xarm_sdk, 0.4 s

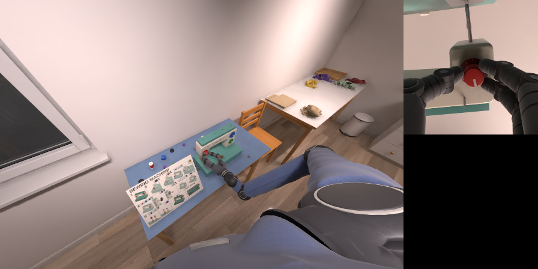R 690 -285 916, 96 26 -2, -26 95 17, 23, tips 0 -22 176, 15 21 177, -15 26 178. Base. Head -20 45. Camera 131 -36 1745, 66 -24 -71, -34 -94 0
arm.set_servo_cartesian([690.4, -285.0, 915.5, 95.1, 79.9, 110.3])
arm.set_gripper_position(126)
arm.move_thumb(0.0, -21.7, 175.8)
arm.move_index(15.2, 20.9, 177.2)
arm.move_middle(-15.2, 26.1, 178.4)
base.move(0.0, 0.0, 0.0)
head.move(-20.0, 44.9)

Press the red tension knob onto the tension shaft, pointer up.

arm.set_servo_cartesian([650.8, -296.8, 915.7, 95.2, 80.0, 110.4])
arm.set_gripper_position(238)
arm.move_thumb(0.0, -33.0, 175.8)
arm.move_index(15.2, 31.0, 177.3)
arm.move_middle(-15.2, 33.3, 177.3)
